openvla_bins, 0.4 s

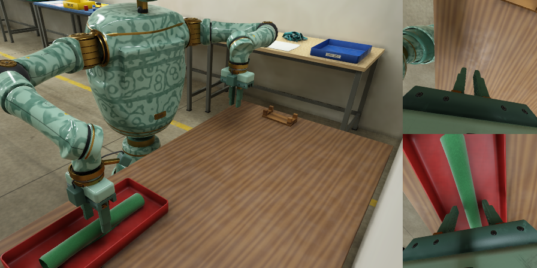R -239 197 706, -2 87 49, 79 31 -53, 55. L 123 -115 1128, -3 87 50, 77 33 -54, 18. Base. Camera 571, 2 -87 -50

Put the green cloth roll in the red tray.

114 73 110 129 128 128 160 128 128 128 128 128 128 41 128 128 128
